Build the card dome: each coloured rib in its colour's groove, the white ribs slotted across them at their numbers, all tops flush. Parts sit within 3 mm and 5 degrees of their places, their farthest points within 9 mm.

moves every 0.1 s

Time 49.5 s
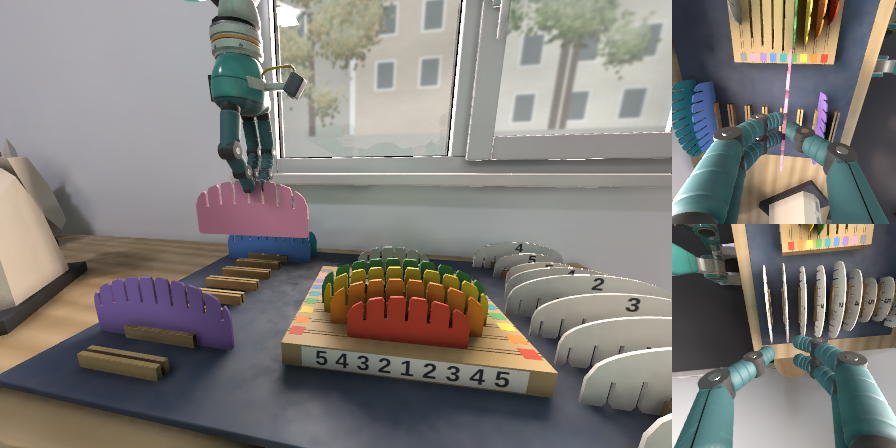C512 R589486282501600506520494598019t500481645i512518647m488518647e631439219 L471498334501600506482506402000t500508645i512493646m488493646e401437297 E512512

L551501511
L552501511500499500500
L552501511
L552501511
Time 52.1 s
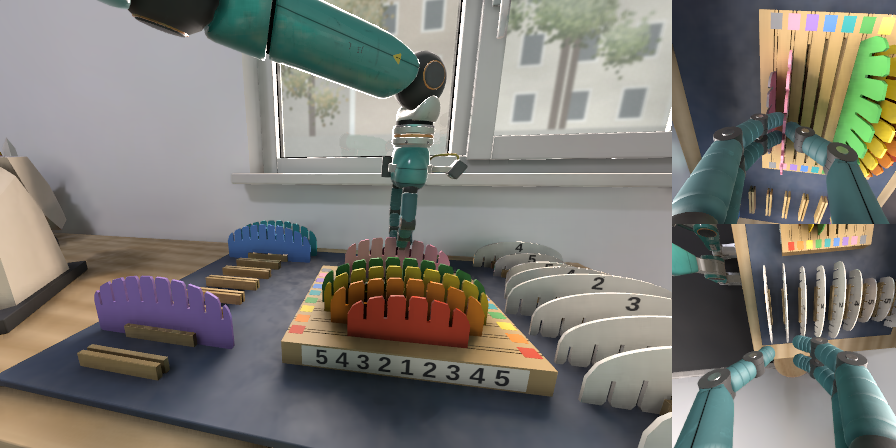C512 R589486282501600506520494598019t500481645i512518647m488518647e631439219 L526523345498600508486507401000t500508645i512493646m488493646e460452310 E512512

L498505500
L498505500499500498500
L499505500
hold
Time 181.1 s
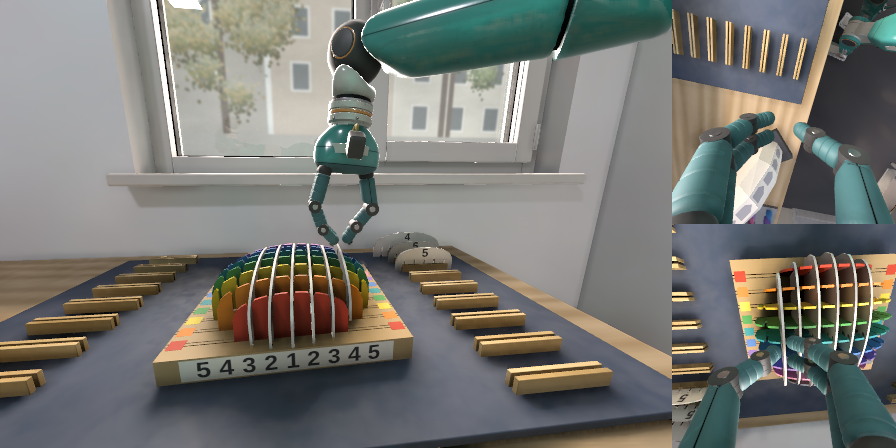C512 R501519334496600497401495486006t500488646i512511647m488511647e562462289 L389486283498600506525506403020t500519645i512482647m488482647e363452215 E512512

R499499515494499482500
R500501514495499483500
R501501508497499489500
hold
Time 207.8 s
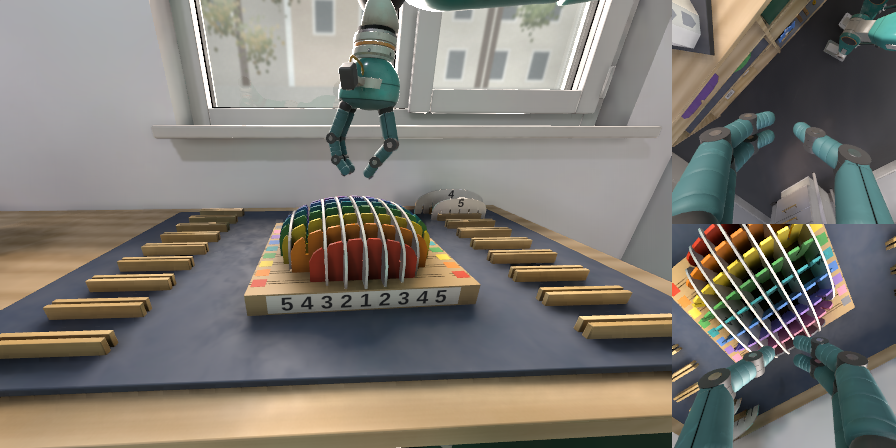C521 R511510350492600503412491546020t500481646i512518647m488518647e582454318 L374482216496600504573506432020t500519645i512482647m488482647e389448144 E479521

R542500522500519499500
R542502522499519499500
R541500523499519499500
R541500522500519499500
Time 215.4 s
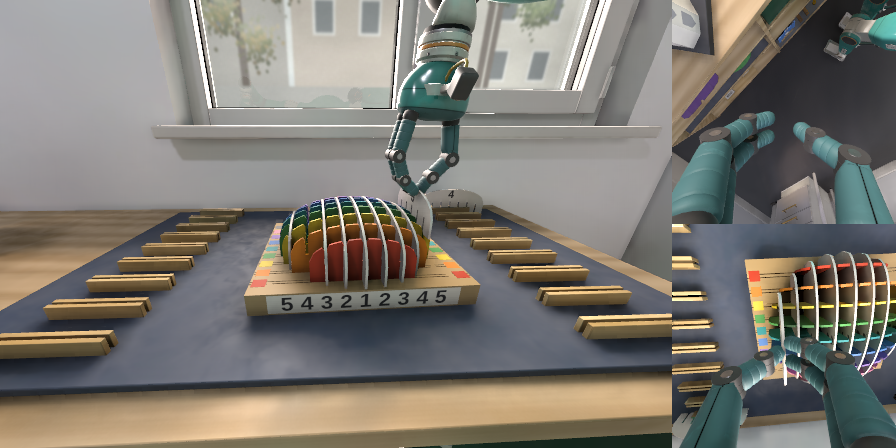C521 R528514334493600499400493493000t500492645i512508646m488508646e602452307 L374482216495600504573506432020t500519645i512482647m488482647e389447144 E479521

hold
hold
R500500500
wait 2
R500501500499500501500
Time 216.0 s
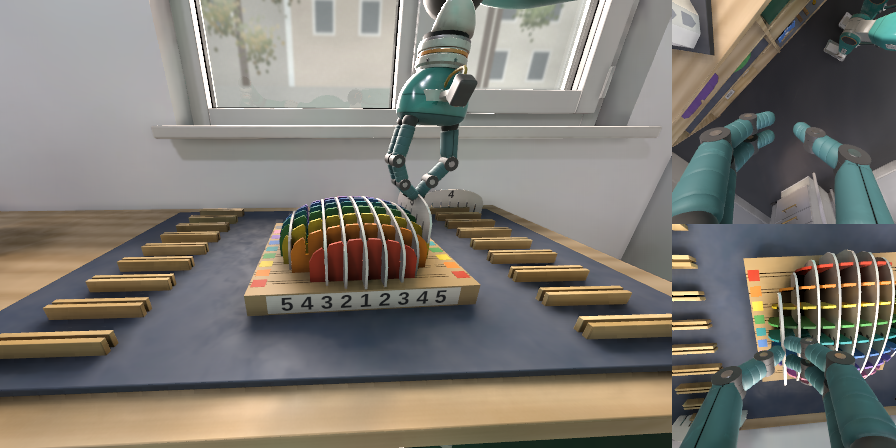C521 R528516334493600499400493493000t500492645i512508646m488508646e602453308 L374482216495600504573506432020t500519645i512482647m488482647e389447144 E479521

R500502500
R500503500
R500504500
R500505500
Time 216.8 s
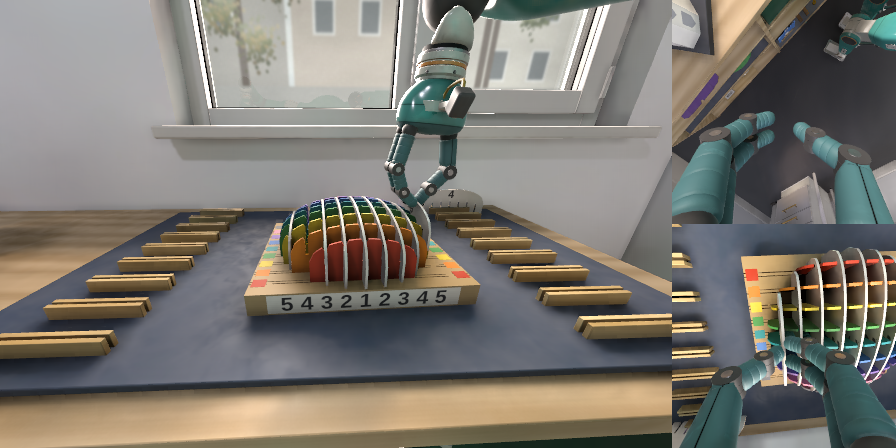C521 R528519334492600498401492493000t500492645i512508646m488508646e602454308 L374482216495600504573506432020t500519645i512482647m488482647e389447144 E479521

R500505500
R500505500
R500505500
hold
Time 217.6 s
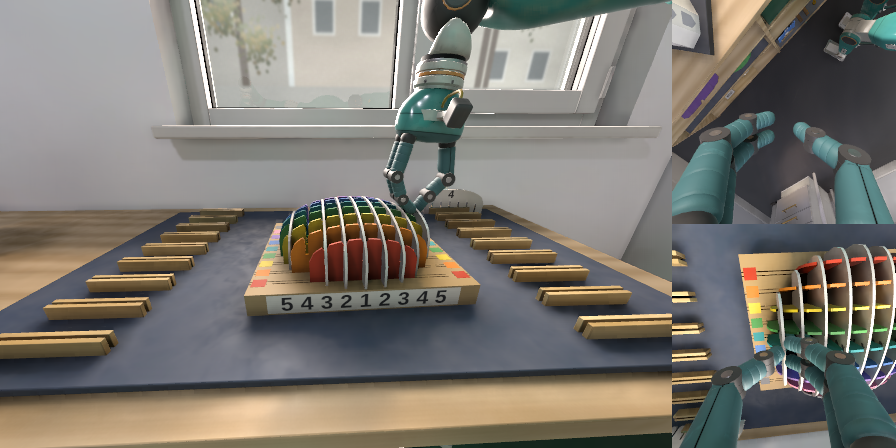C521 R528521334493600498401492493000t500492645i512508646m488508646e602455308 L374482216495600504573506432020t500519645i512482647m488482647e389447144 E479521

Rt500499500i500501500m500501500
Rt500498500i500502500m500502500
Rt500497500i500503500m500503500
hold
hold
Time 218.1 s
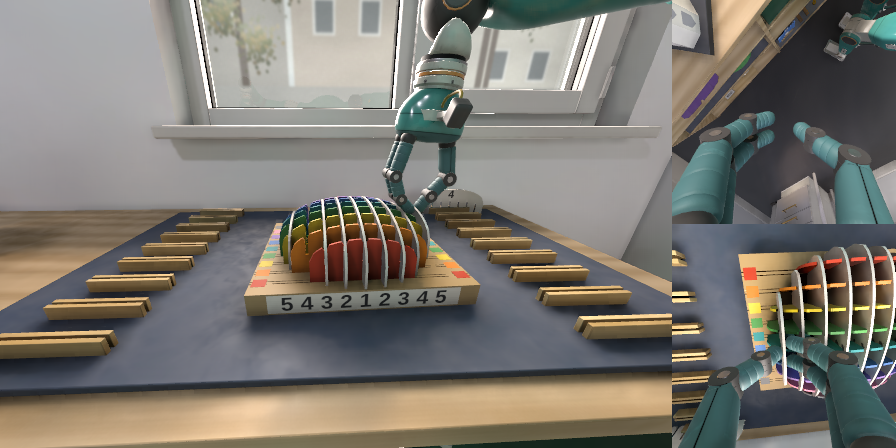C521 R528521334492600498401492493004t500489645i512510647m488510647e602455308 L374482216495600504573506432020t500519645i512482647m488482647e389447144 E479521

R500495500
R500488500
R500487500
Rt500499500
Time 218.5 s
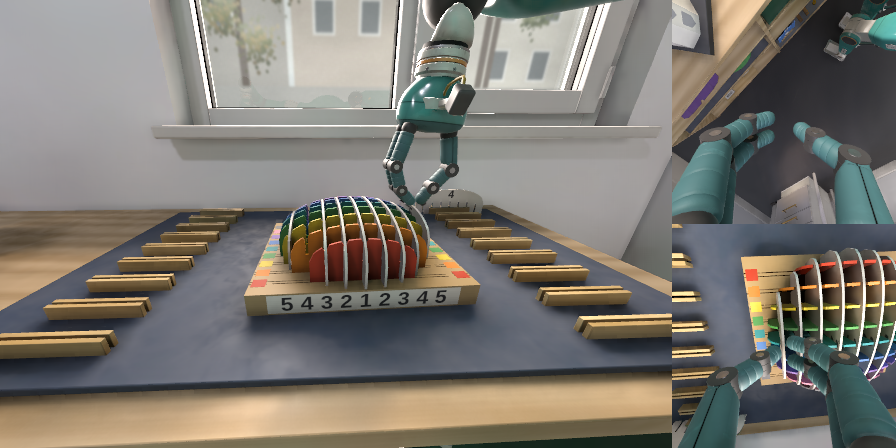C521 R528518334492600498401492493005t500489645i512511647m488511647e602454308 L374482216495600504573506432020t500519645i512482647m488482647e389447144 E479521

hold
R500500500
hold
R500499500501499496500
R501499500501499489500
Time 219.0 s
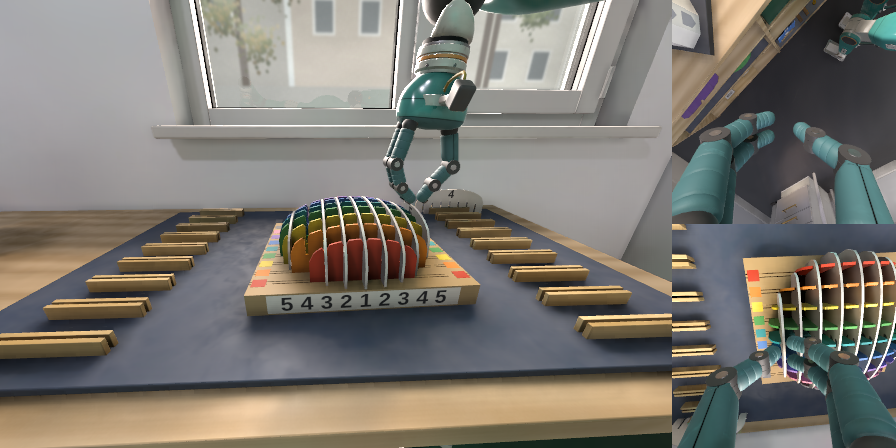C521 R528517334493600498401493493006t500488645i512511647m488511647e601453308 L374482216495600504573506432020t500519645i512482647m488482647e389447144 E479521

R502499500501500485500
R503499500502500484500
R503500500502500488500
R501500500501500494500
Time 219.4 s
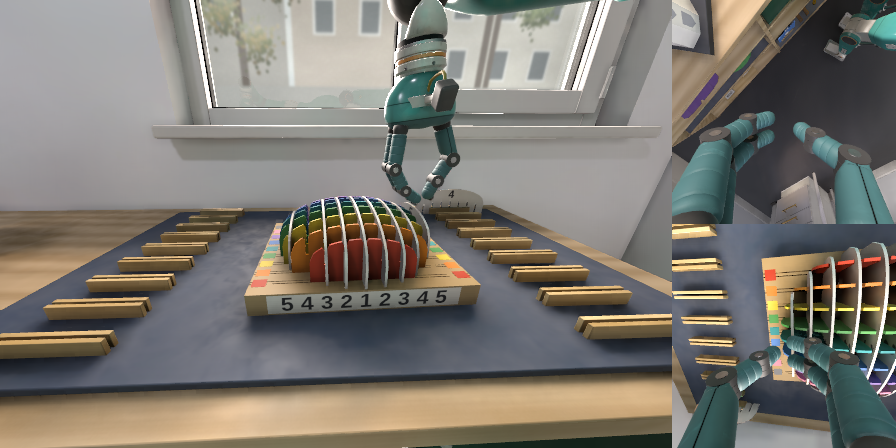C521 R530517334514599501401514492006t500488645i512511647m488511647e593454313 L374482216495600504573506432020t500519645i512482647m488482647e389447144 E479521

R500500500
hold
hold
R500501500
R500502500
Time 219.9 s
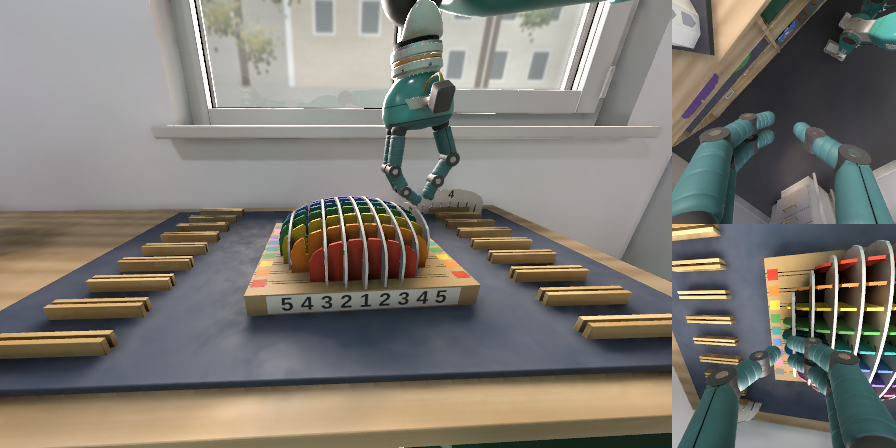C521 R530517334517599501402517492006t500488645i512511647m488511647e592454314 L374482216495600504573506432020t500519645i512482647m488482647e389447144 E479521

R500502500
R500502500
R501503500
R501503500
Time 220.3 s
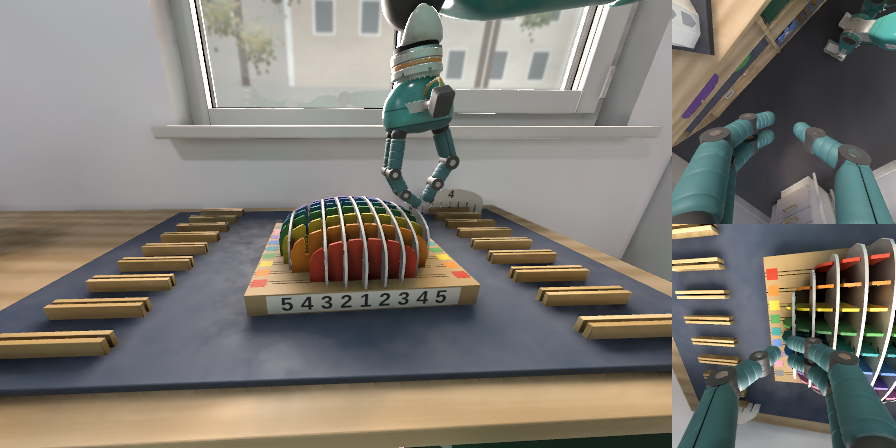C521 R530518334517599501402517492006t500488645i512511647m488511647e592455314 L374482216495600504573506432020t500519645i512482647m488482647e389447144 E479521

R500502500
R500502500
R500503500
R500503500
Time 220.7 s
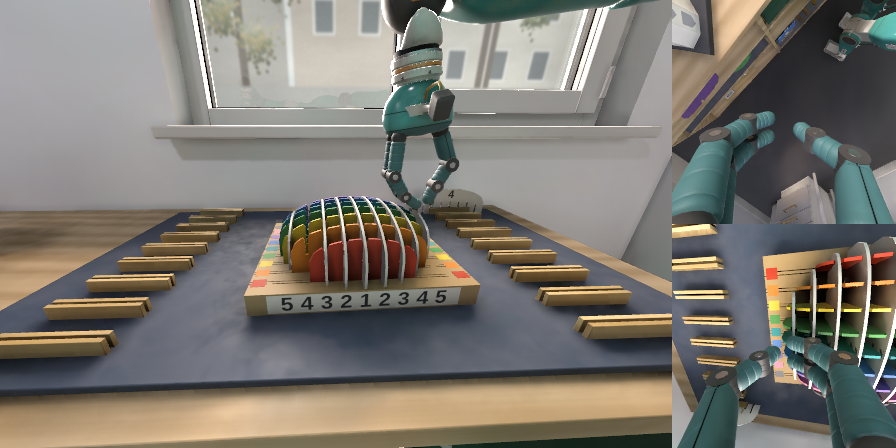C521 R530519334517599501402517492006t500488645i512511647m488511646e592455314 L374482216495600504573506432020t500519645i512482647m488482647e389447144 E479521

R500503500
R500503500
R500503500i500501500
R500503500
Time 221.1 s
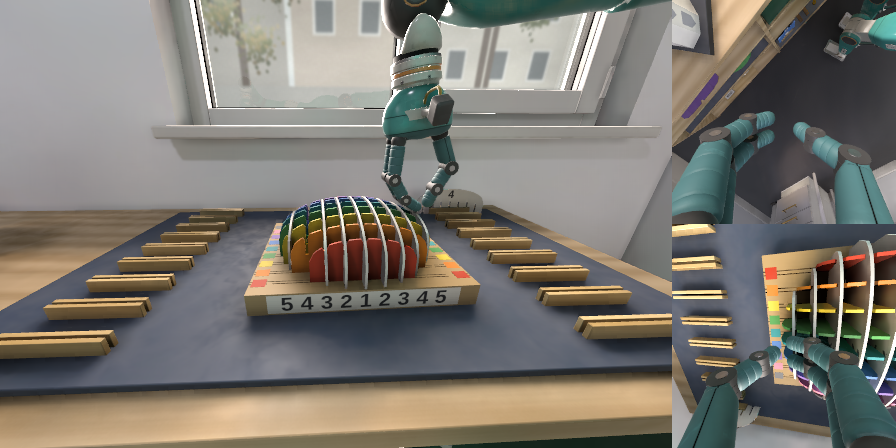C521 R530520334517599501402517492006t500488645i512511646m488511646e592456314 L374482216495600504573506432020t500519645i512482647m488482647e389447144 E479521

R500503500
R500503500m500501500
hold
R500501500i500502501
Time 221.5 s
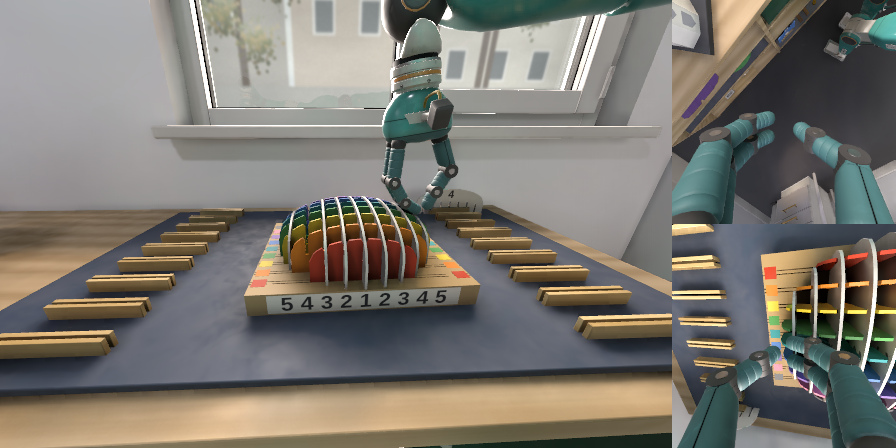C521 R530521334517599501402517492006t500488645i512511646m488511646e592456314 L374482216495600504573506432020t500519645i512482647m488482647e389447144 E479521

hold
hold
hold
R500501500
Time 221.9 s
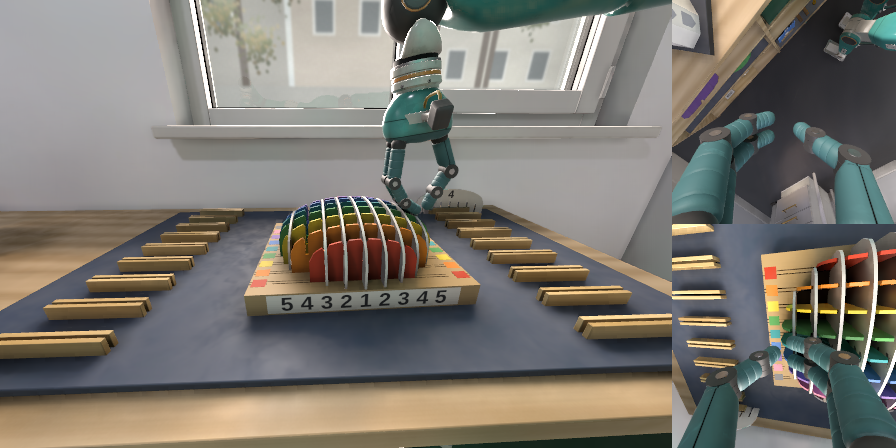C521 R530521334517599501402517492006t500488645i512511646m488511646e592456314 L374482216495600504573506432020t500519645i512482647m488482647e389447144 E479521

R500502500
hold
hold
R501490500500501500500t500495500i500508501m500506501e500491499
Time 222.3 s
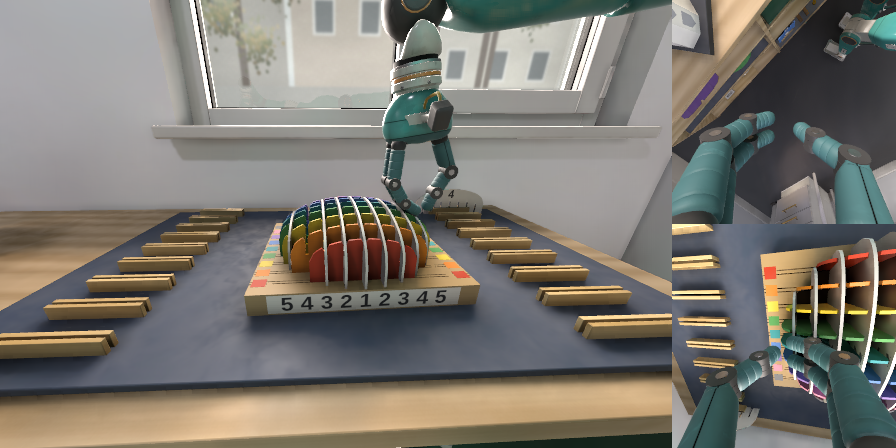C521 R530521334517599501402517492006t500488645i512511647m488511646e592456314 L374482216495600504573506432020t500519645i512482647m488482647e389447144 E479521

R502479501500503500500t500493500i500511501m500509501
R504474506501509501500i500507500m500507500
R508478512501515502500i500502500m500503500
R512485518501517502500
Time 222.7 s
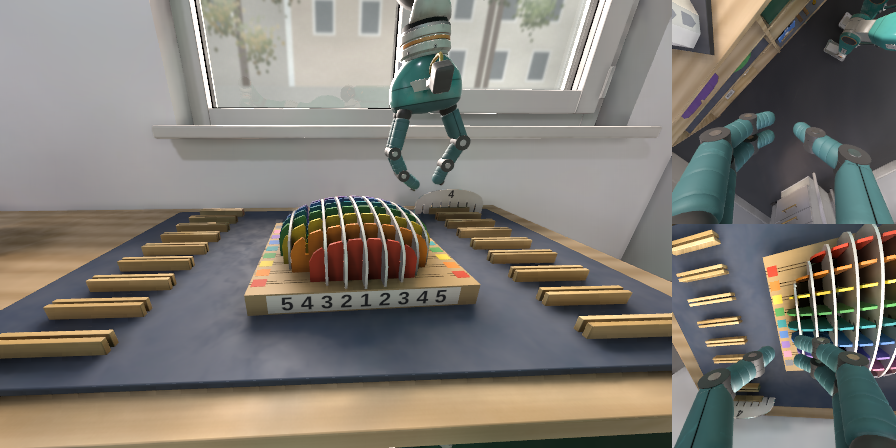C521 R533511338515599500401515508021t500481645i512519647m488518647e594451312 L374482216495600504573506432020t500519645i512482647m488482647e389447144 E479521

R515493523502518502500
R516498525502518502500
R516500525502518502500
R516501525502518502500
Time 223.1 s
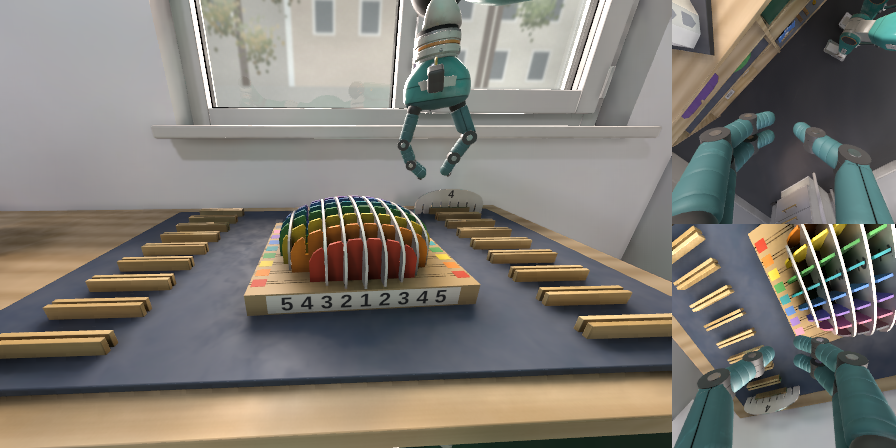C521 R540510348512599499407512535021t500481645i512519647m488518647e597451311 L374482216496600504573506432020t500519645i512482647m488482647e389447144 E479521

R516501525502518502500
R517500525502518502500
R517500525502518502500
R516500525502518502500
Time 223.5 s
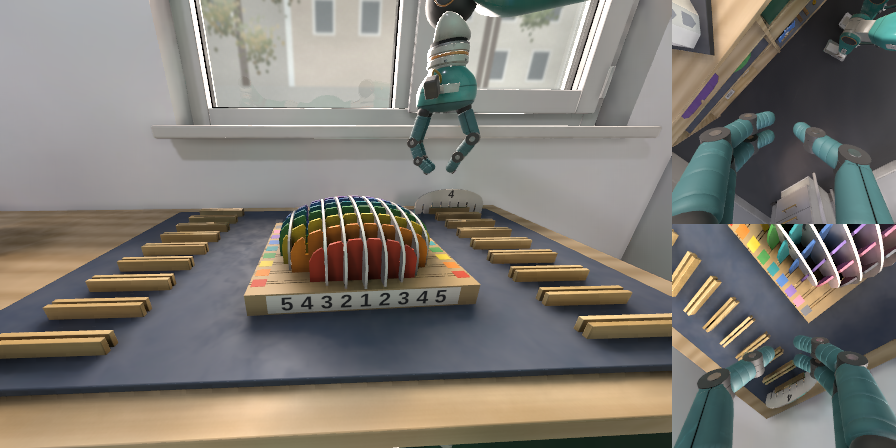C521 R547510359509600499420508559021t500481645i512519647m488518647e598452310 L374482216495600504573506432020t500519645i512482647m488482647e389447144 E479521

R516501525502518502500
R516500525502518502500
R516500525502517502500
R516500525503517501500
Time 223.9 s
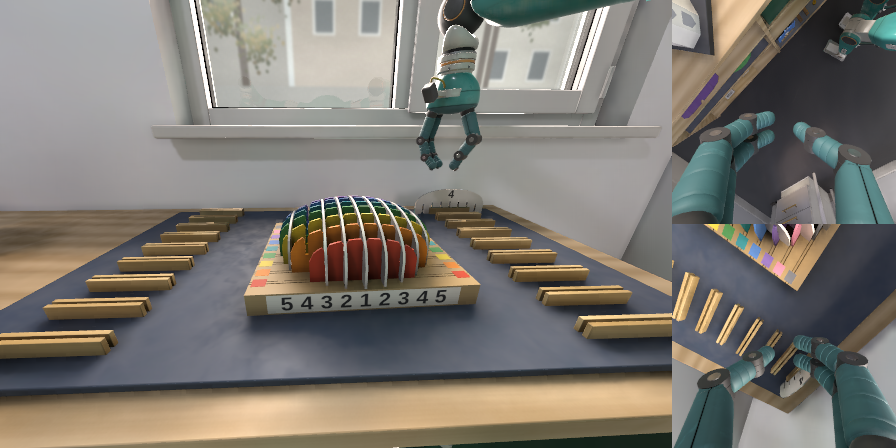C521 R554510370506600499438504578021t500481645i512519647m488518647e596453311 L374482216495600504573506432020t500519645i512482647m488482647e389447144 E479521

R516501525503518501500e494498503
R516501525502518502500e492500505
R516500526502518502500e491501504
R516502525502518502500e489505507
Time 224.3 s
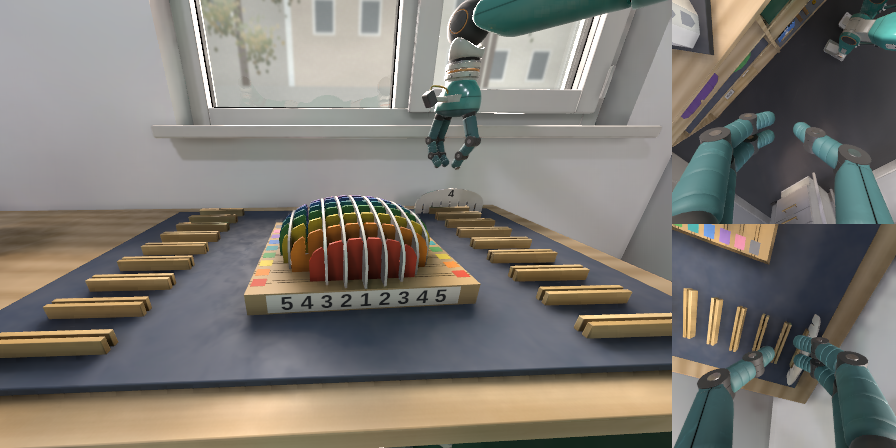C521 R561511381503600501461500592020t500481645i512519647m488518647e593454313 L374482216495600504573506432020t500519645i512482647m488482647e389448144 E479521

R516499525503518502500e488502507
R516505524502517502500
R515507524502517502500
R511517519502516501500
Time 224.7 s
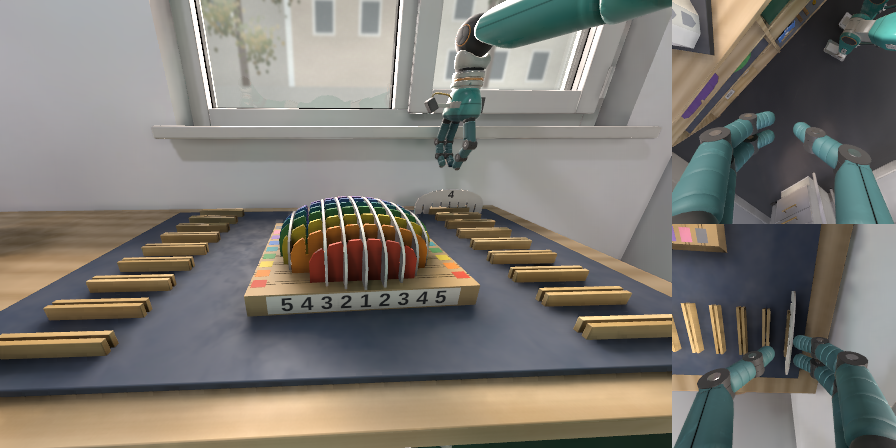C521 R567514391501600503487497599020t500481645i512519647m488518647e586456316 L374482216495600504573506432020t500519645i512482647m488482647e389447144 E479521

R506524514502513501500
R503525509501507501500
R501522505
R500514502
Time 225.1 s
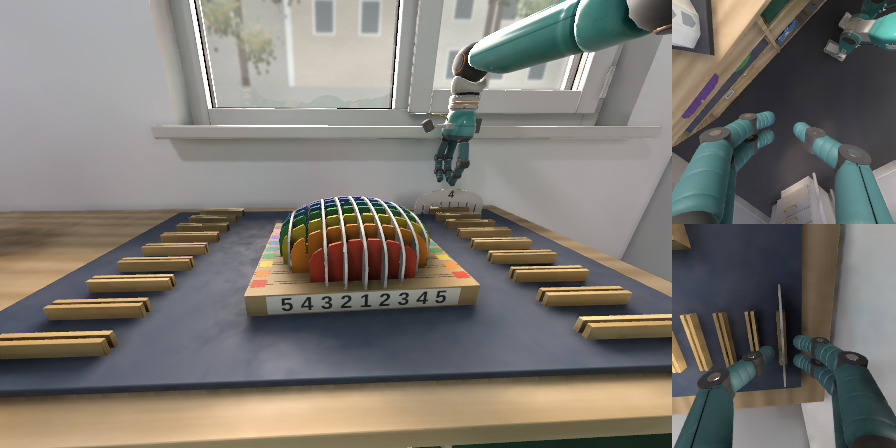C521 R569524394500600504496496600020t500481645i512519647m488518647e582461318 L374482216495600504573506432020t500519645i512482647m488482647e389447144 E479521

hold
hold
hold
R500506500500501499500t500504500i500495500m500495500
R500511500501501499500t500505500i500494500
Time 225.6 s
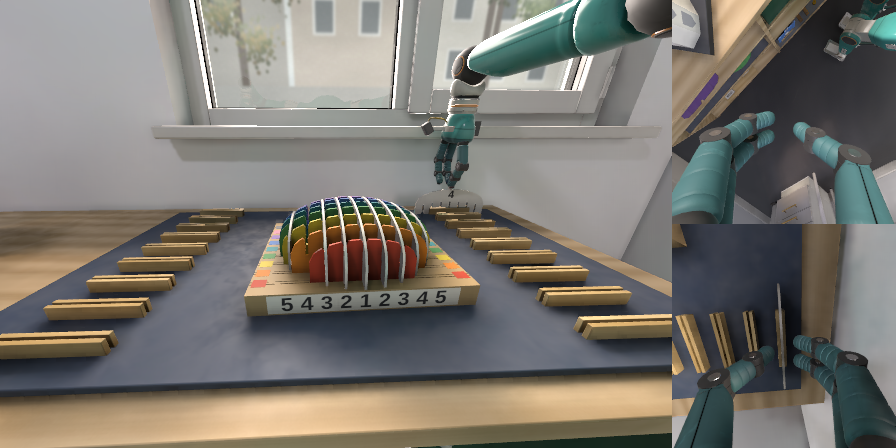C521 R569524395500600505496495600020t500481645i512518647m488518647e582462318 L374482216495600504573506432020t500519645i512482647m488482647e389447144 E479521

R500512500t500505500i500494500m500494500
R500509500t500505500i500493499m500494500
R500506500t500505500i500494499m500494500
R500504500t500505500i500494500m500494500
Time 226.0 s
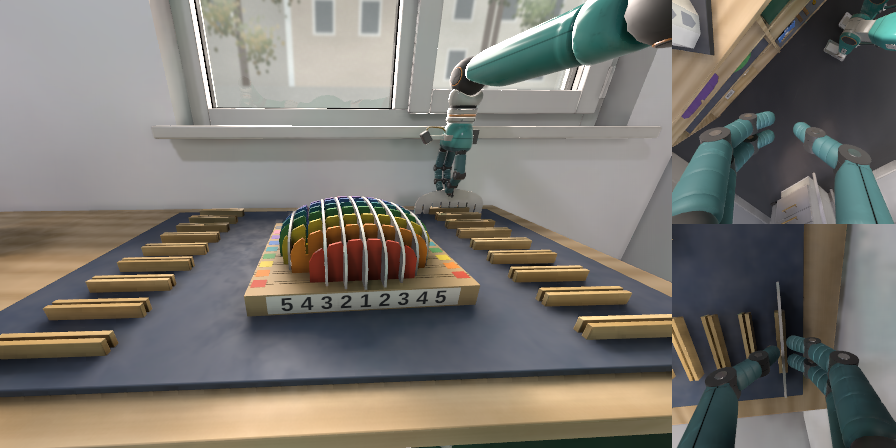C521 R569529395501600506496494600005t500488646i512510647m488510647e582464318 L374482216495600504573506432020t500519645i512482647m488482647e389447144 E479521

Rt500505500i500495500m500494500
Rt500505500i500495500
Rt500502499i500498499m500498499
Rt500505497i500496497m500496497
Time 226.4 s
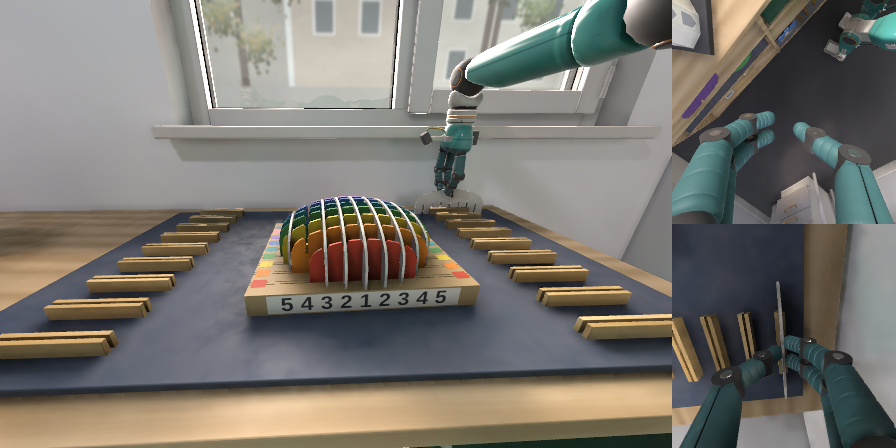C521 R569529395501600506496494600000t500490646i512507647m488507647e582464318 L374482216495600504573506432020t500519645i512482647m488482647e389447144 E479521

R500499500t500508495i500494496m500493496
R500490500
R500479499t500508496
R500472498i500494498
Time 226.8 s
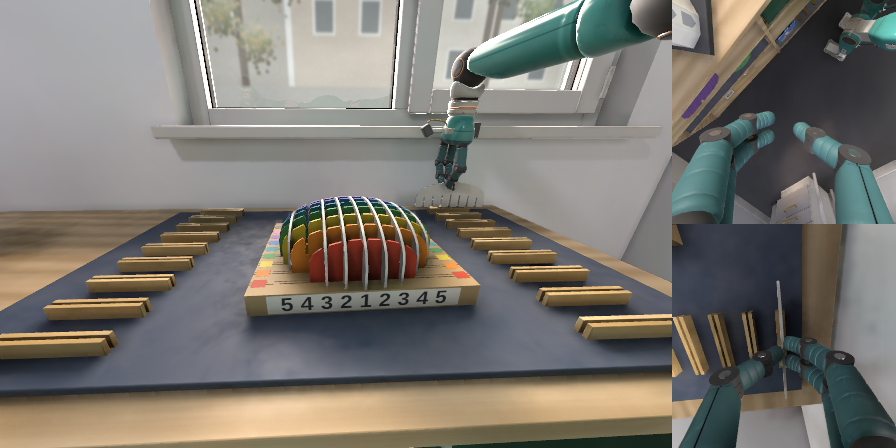C521 R568524394501600506496494600000t500491645i512507646m488507646e583462318 L374482216495600504573506432020t500519645i512482647m488482647e389447144 E479521

R500468498t500508497
R499460496
R495453493499499500500e503476496
R489458487500494500500e509476494
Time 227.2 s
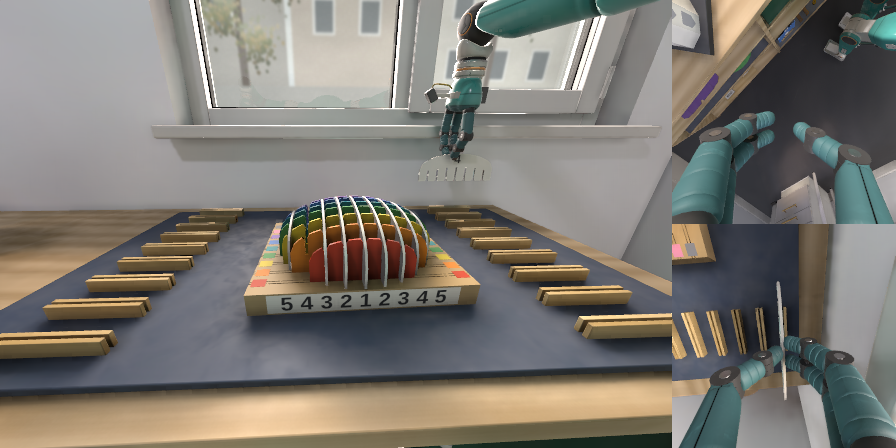C521 R567505392501600505495495600000t500491645i512507646m488507646e584454317 L374482216495600504573506432020t500519645i512482647m488482647e389447144 E479521

R481469482500489500500
R475481478500485500500
R471491476499483500500
R471497475499482500500
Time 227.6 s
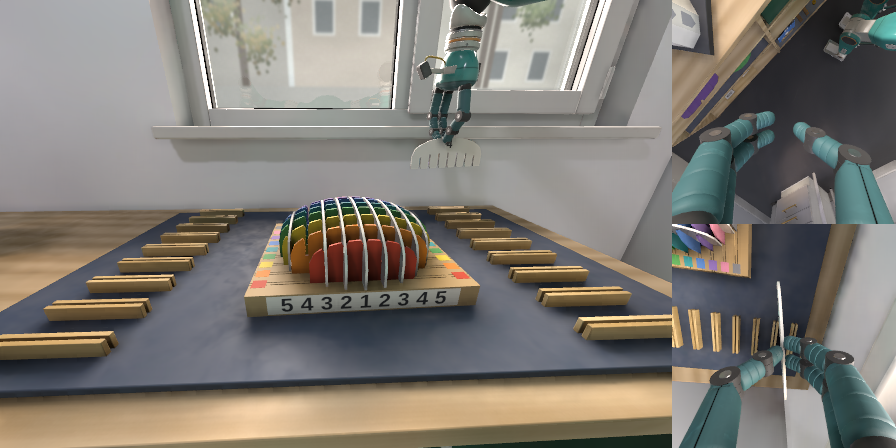C521 R556499383500600505472495596000t500491645i512507646m488507646e590449314 L374482216496600504573506432020t500519645i512482647m488482647e389447144 E479521

R471500475500481500500
R470500475500481501500
R470500476499482501500
R470501476499482500500
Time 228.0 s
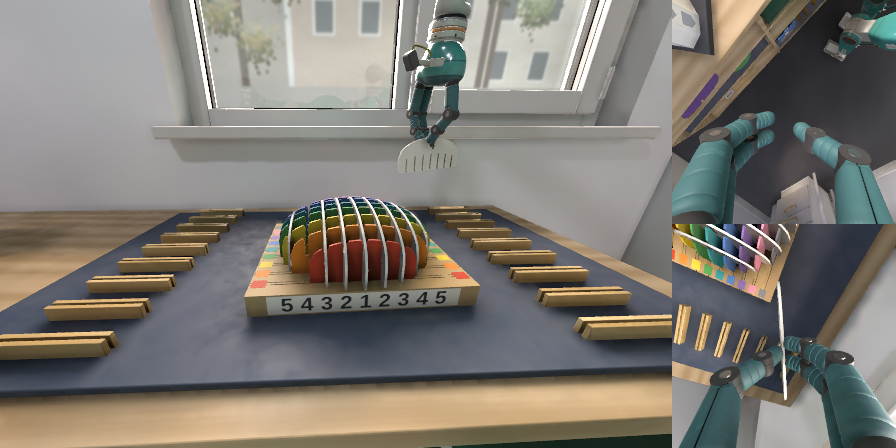C521 R543499372498600505447495584000t500491645i512507646m488507646e592449313 L374482216495600504573506432020t500519645i512482647m488482647e389447144 E479521

R470501475499481500500e498499501
R470500475500481501500e496497502
R470500476500481501500e494498503
R470500476500482501500
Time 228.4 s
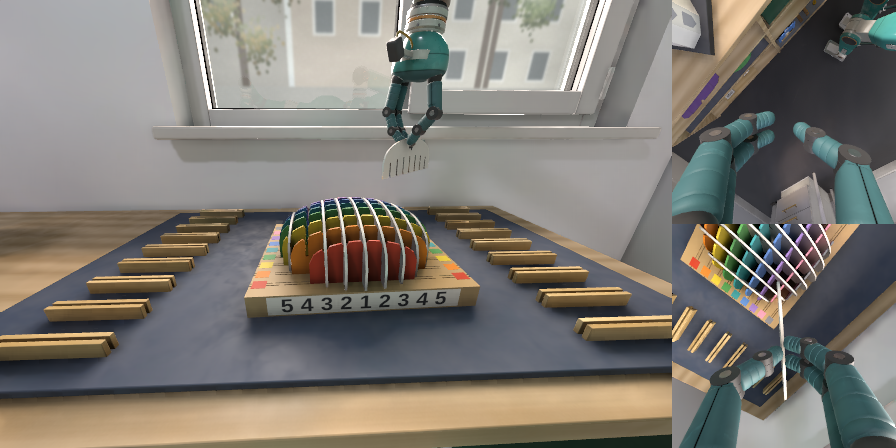C521 R530499361496600504425495566000t500491645i512507646m488507646e591449313 L374482216496600504573506432020t500519645i512482647m488482647e389448144 E479521

R470502475499482500500
R471500476500482500500
R470500476500481500500
R470500476499481500500
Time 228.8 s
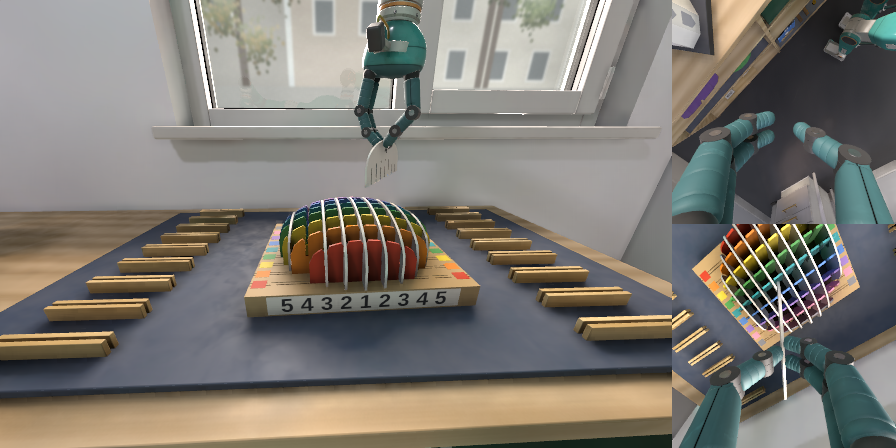C521 R517499350495600503410495543000t500491645i512507646m488507646e587450315 L374482216495600504573506432020t500519645i512482647m488482647e389447144 E479521

R470500476499481501500
R470501476500482501500e484499506
R470501475500482500500
R470500475500481500500
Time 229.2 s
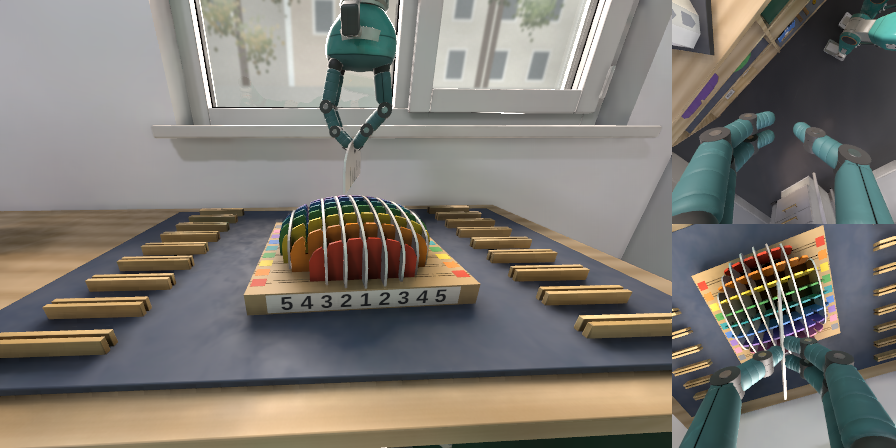C521 R503499340495600501401494516000t500491645i512507646m488507646e579449318 L374481216495600504573506432020t500519645i512482647m488482647e389447144 E479521

R470500476500481501500
R470503476499484501500
R471506477499487500500
R479512483500492500500
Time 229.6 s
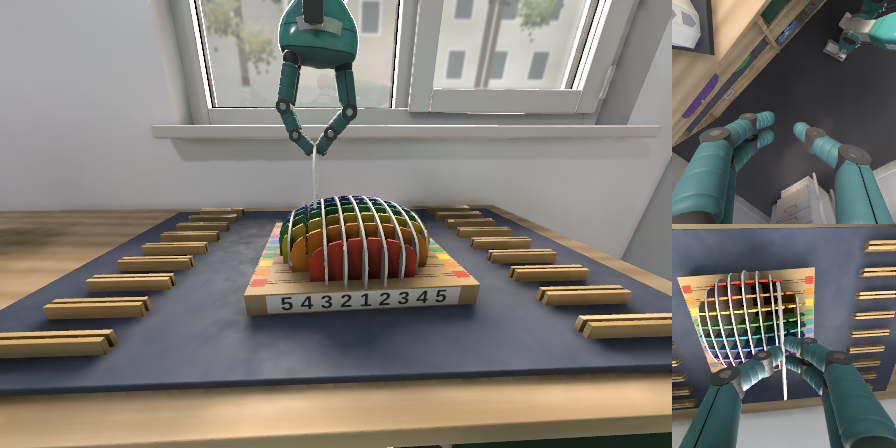C521 R491501330494600499400494493000t500491645i512507646m488507646e569451321 L374482216495600504573506432020t500519645i512482647m488482647e389447144 E479521

R488515490
R495511495
hold
hold
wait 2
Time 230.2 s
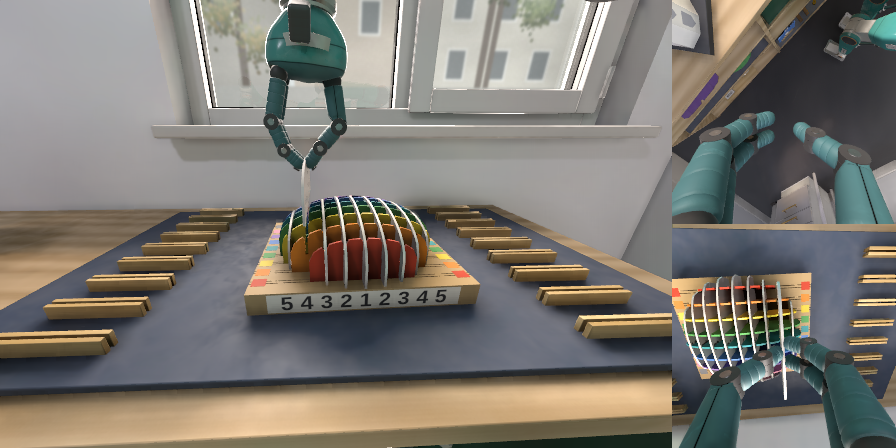C521 R489504328494600499400494493000t500491645i512507646m488507646e567453322 L374482216495600504573506432020t500519645i512482647m488482647e389447144 E479521

hold
R501500501
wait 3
R500501501
R499503502501499500500
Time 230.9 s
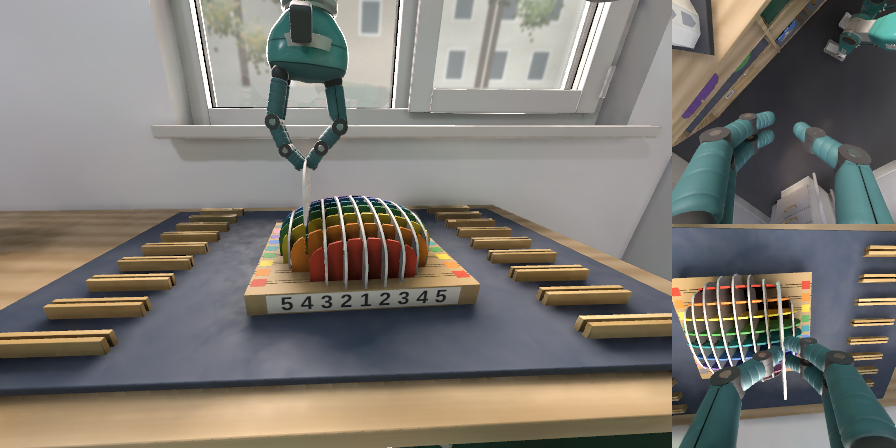C521 R489504328494600499400494493000t500491645i512507646m488507646e567453322 L374482216495600504573506432020t500519645i512482647m488482647e389447144 E479521

R499507501
R500510500e501501500
R500512500
R500511500
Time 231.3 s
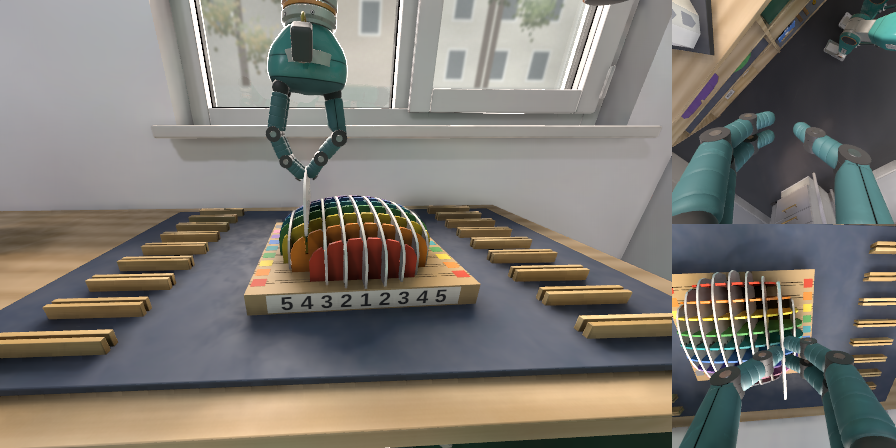C521 R489508329494600500401494492000t500491645i512507646m488507646e567454322 L374482216496600504573506432020t500519645i512482647m488482647e389447144 E479521

R500512500
R500511500
R500507500
hold
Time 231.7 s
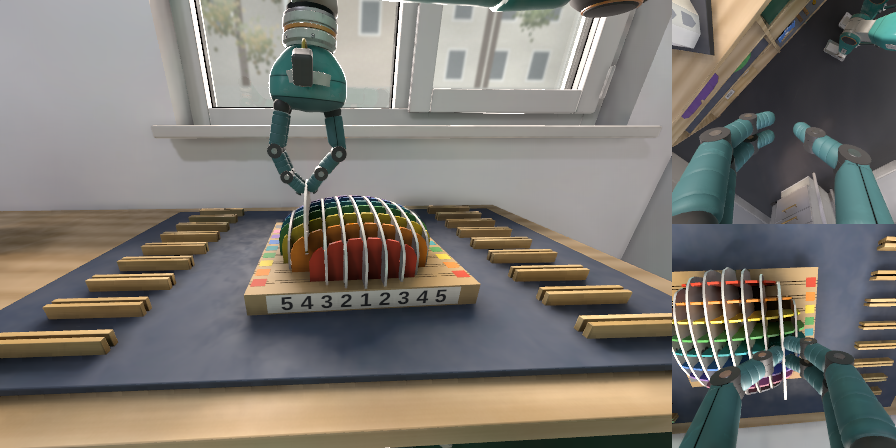C521 R489512328494600500401494492000t500491645i512507646m488507646e567457322 L374481216495600504573506432020t500519645i512482647m488482647e389447144 E479521

hold
hold
R500501500
R500502500
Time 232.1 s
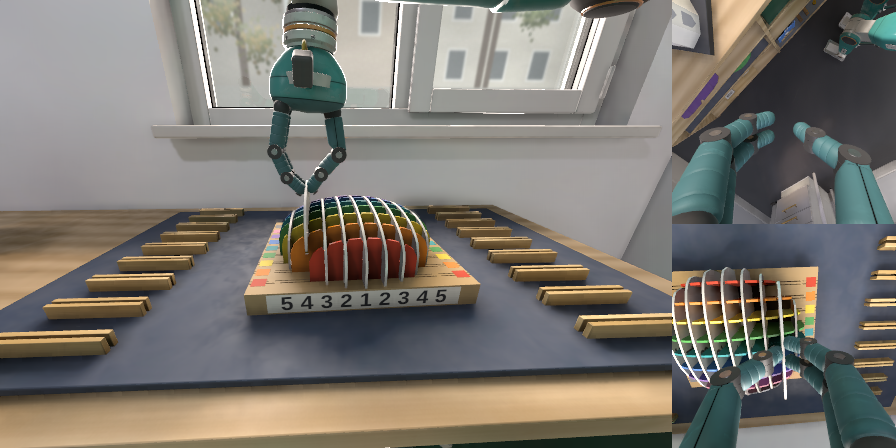C521 R489513329494600500401494492000t500491645i512507646m488507646e567457322 L374482216495600504573506432020t500519645i512482647m488482647e389447144 E479521

R500504500
R500505500
R500506500
R500506500
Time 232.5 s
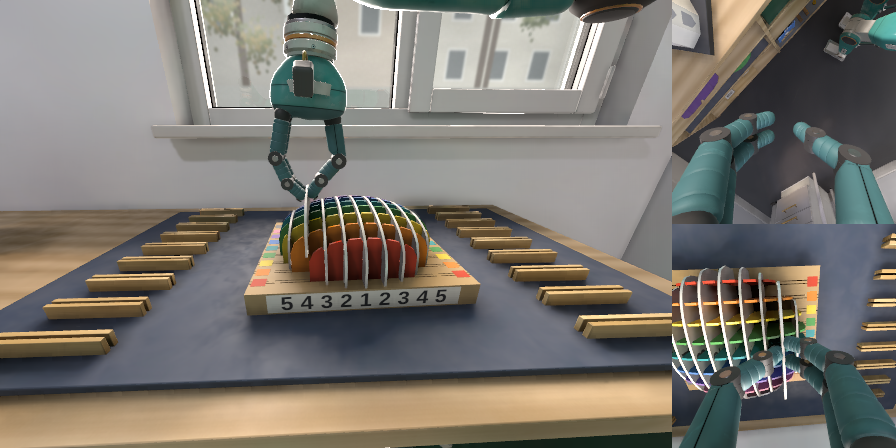C521 R489515329494600500401494492000t500491645i512507646m488507646e567458322 L374482216495600504573506432020t500519645i512482647m488482647e389447144 E479521

R500505500
R500505500
R500506500i500493497m500494498
R500506500
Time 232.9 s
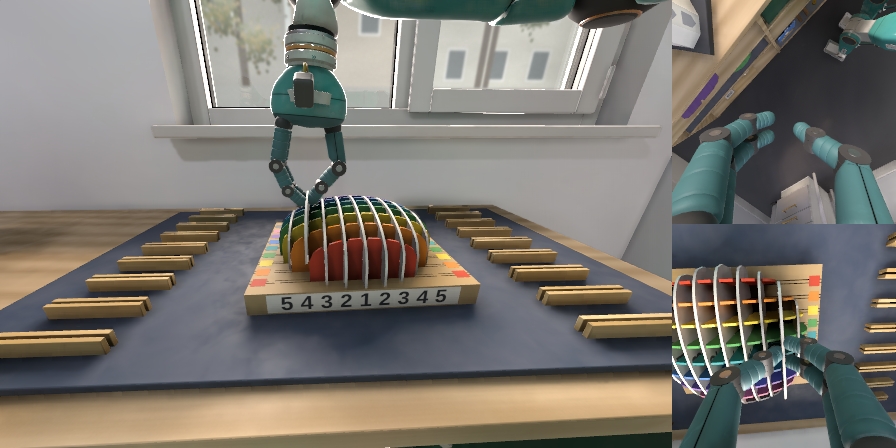C521 R489517329494600500401494492000t500491645i512507646m488507647e567459322 L374482216495600504573506432020t500519645i512482647m488482647e389447144 E479521

R499505500
R499505500
hold
hold
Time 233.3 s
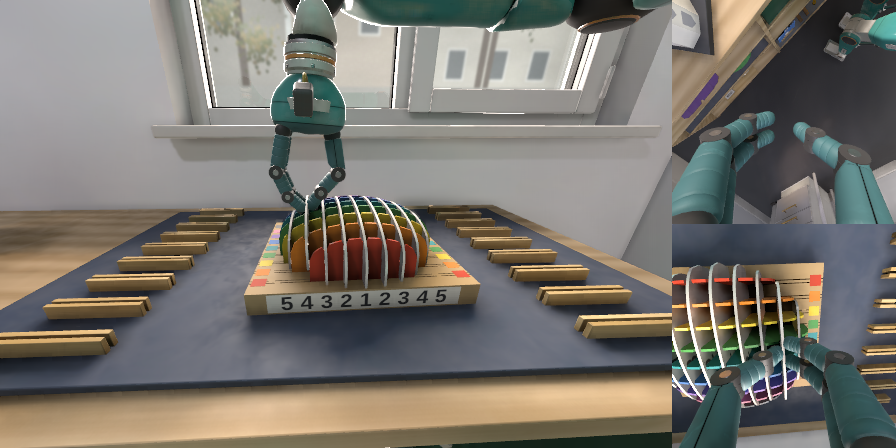C521 R489519328494600500401494492000t500491645i512507646m488507647e567460322 L374482216495600504573506432020t500519645i512482647m488482647e389447144 E479521

R500500500
hold
hold
Rt500506498i500495498m500496499
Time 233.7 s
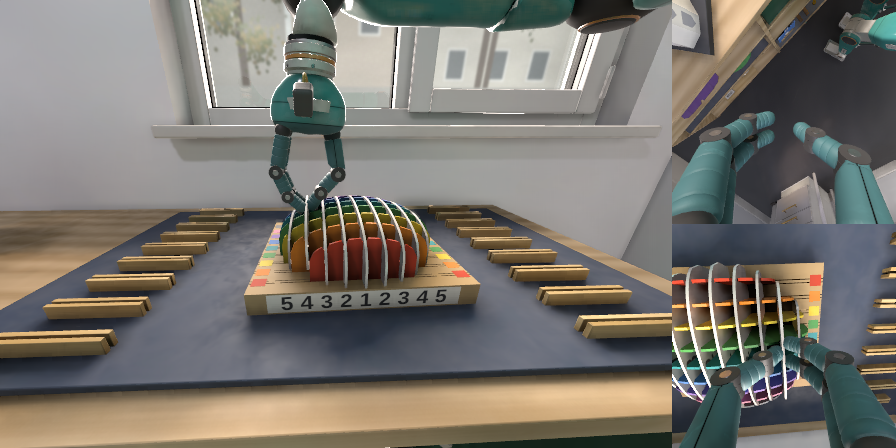C521 R489519328494600500401494492000t500491645i512507646m488507647e567460322 L374482216495600504573506432020t500519645i512482647m488482647e389447144 E479521

Rt500502499i500499499m500499499
Rt500499500i500501500m500501500
Rt500498500i500502500m500502500
Rt500497500i500503500m500503500
Ri500502500
Rt500499500i500502500m500503500
hold
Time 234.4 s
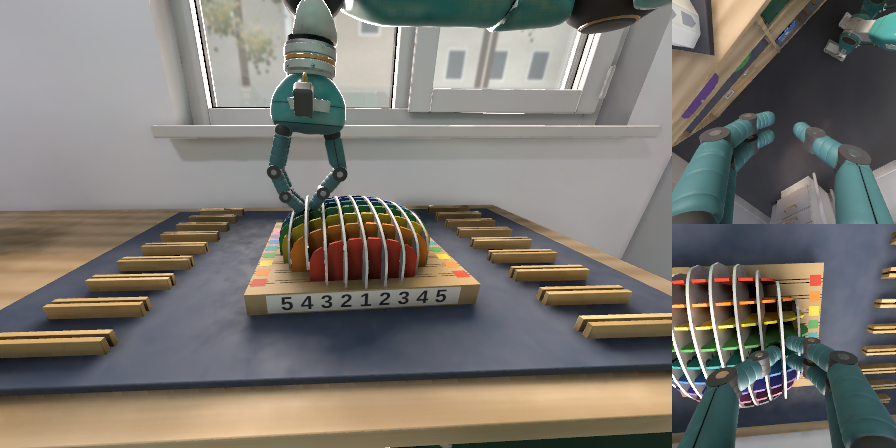C521 R489519328494600500401494492005t500488645i512510646m488510647e567460322 L374482216495600504573506432020t500519645i512482647m488482647e389447144 E479521

R500498500m500501500
R500491500
R500485500
R500489500
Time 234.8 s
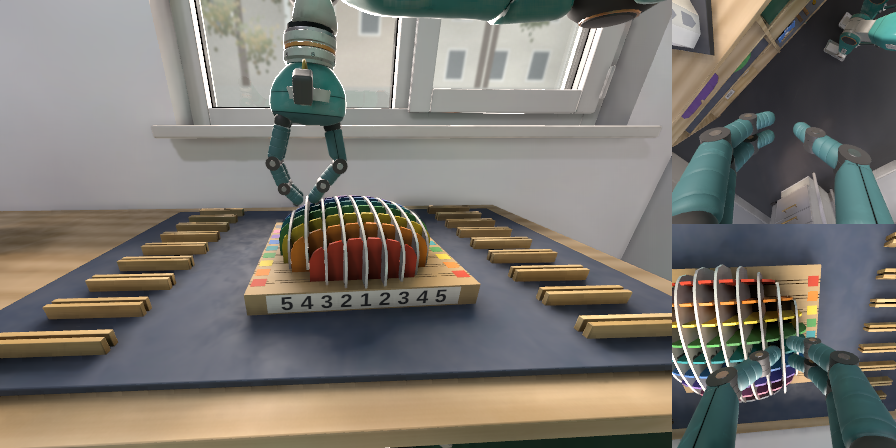C521 R489515328494600500401494492006t500488645i512511646m488512647e567458322 L374481216495600504573506432020t500519645i512482647m488482647e389447144 E479521

hold
hold
R495499499499501503500
R491498499499501505500
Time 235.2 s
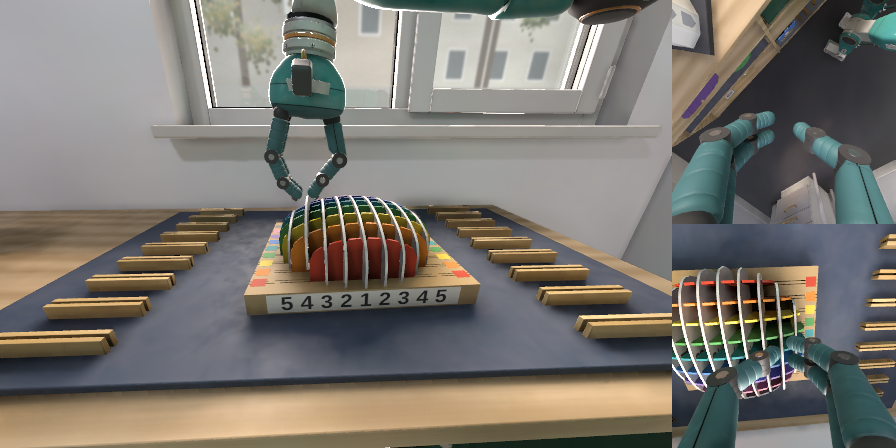C521 R488514328492600499401492492006t500488645i512511646m488512647e567458322 L374482216495600504573506432020t500519645i512482647m488482647e389447144 E479521

R493499500
hold
hold
hold
R500501500
